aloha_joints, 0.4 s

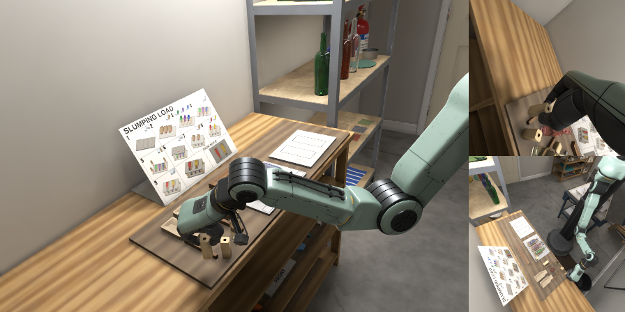R joints -39 28 92 -26 -86 3, 628 331 118, 15 -32 -94, 92 40 1, 7, tips 19 38 149, 21 75 150, 8 52 78, -13 50 70. Torso joints 672. Base. Camera 219 786 697, 47 -72 -50, -86 -49 -10
[-0.689, 0.489, 1.602, -0.447, -1.505, 0.046, 0.06, 0.019, 0.038, 0.149, 0.021, 0.075, 0.150, 0.008, 0.052, 0.078, -0.013, 0.050, 0.070, 0.672, 0.000, 0.000, 0.000]

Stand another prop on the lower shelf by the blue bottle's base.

[-0.566, 0.519, 1.797, -0.426, -1.697, -0.079, 0.00, 0.020, 0.050, 0.145, 0.023, 0.063, 0.146, 0.008, 0.053, 0.076, -0.013, 0.050, 0.068, 0.672, 0.000, 0.000, 0.000]
